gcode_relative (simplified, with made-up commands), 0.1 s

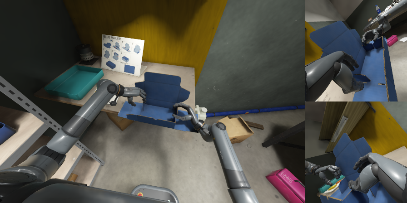R 538 -64 932, 7 99 -12, 91 -1 42, 38, tips 20 22 123, 26 76 124, 6 77 125, -15 79 121. L 568 158 943, 12 -23 -97, -47 84 -26, 45, tips 17 -16 123, 26 -78 125, 6 -77 124, -16 -82 120. Base. Head 8 48. Camera 126 12 1457, 66 9 -74, 14 -99 0

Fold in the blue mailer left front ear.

T1 G91 G1 X0.0 Y0.0 Z0.0 A0.0 B0.0 C0.0 S42.6
T2 G91 G1 X-11.1 Y3.5 Z0.1 A1.2 B0.9 C2.2 S46.0
T2 M100 (ring) -0.1 1.2 0.6
